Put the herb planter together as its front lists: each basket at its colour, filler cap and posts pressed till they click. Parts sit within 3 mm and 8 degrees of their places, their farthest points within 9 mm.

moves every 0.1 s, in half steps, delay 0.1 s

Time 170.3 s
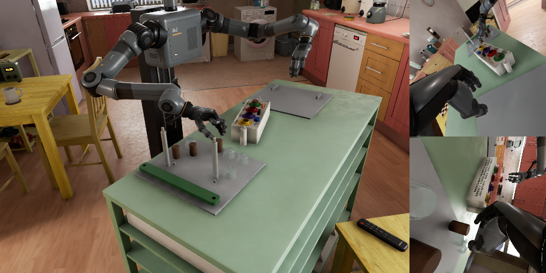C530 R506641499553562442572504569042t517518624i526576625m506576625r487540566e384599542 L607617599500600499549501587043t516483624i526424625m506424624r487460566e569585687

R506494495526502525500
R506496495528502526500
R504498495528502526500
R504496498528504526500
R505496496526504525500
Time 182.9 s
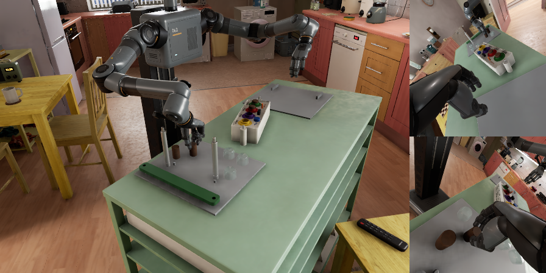C530 R482647492499600499550501587022t517528623i525567625m506566624r487540563e405589523 L607617599500600499549501587043t516483624i526424625m506424624r487460566e569585687

R500478500
R502462501r500500497
R505446504
R515428514r500501497
R528420523
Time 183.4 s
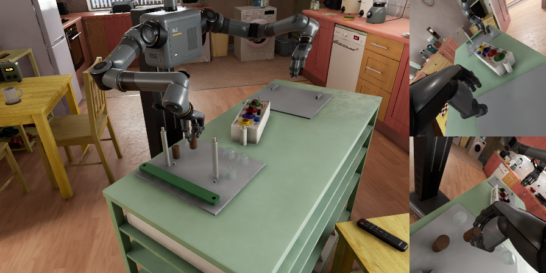C530 R484633494500600498550501587022t517528623i525566625m506566624r487541559e404585522 L607617599500600499549501587043t516483624i526424625m506424624r487460566e569585687

R544426538
R562440551r500501498
R573462560
R579480564
R581492566
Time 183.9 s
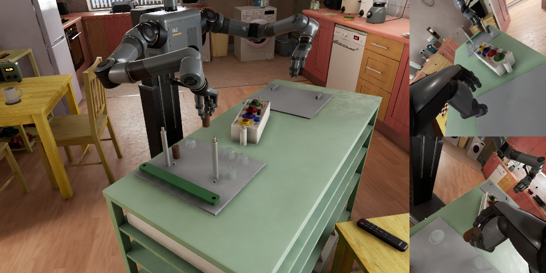C530 R503622509499600499550502587022t517528623i525566625m506566624r486542556e412585519 L607617599500600499549501587043t516483624i526424625m506424624r487460566e569585687

R581498566e556516492
R582500567e559514494
R581500568
R580500567
R581502566
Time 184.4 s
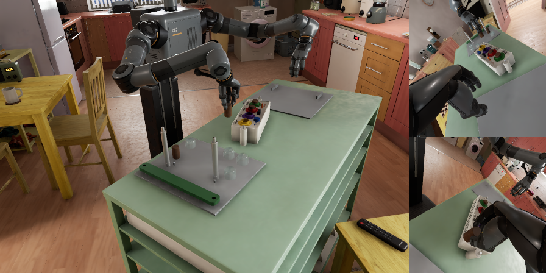C530 R526622527499600499550502587022t517528623i525566625m506566624r486542556e429589518 L607617599500600499549501587043t516483624i526424625m506424624r487460566e569585687

R578506563
R573510560
R560516550
R545522536
R526522522
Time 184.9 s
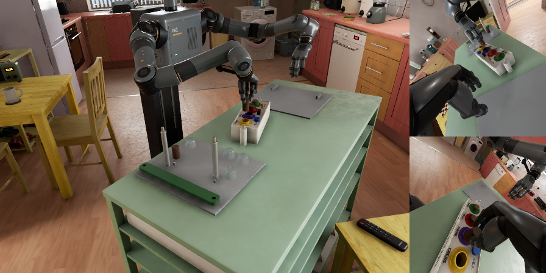C530 R542626540499600499550502587022t517528623i525566625m506566624r486542556e446593521 L607617599500600499549501587043t516483624i526424625m506424624r487460566e569585687

R510518510
hold
hold
R498500499
hold
